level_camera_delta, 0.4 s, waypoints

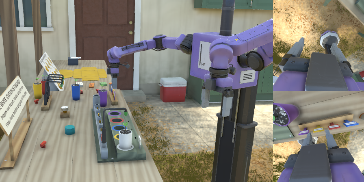R -132 521 1895, 0 100 0, -17 0 99, 48. L 298 366 1049, 0 100 0, -51 0 86, 94. Base. Camera 626, 1 28 96, 100 -2 0

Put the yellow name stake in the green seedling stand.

R495532500500498500500 L500500500
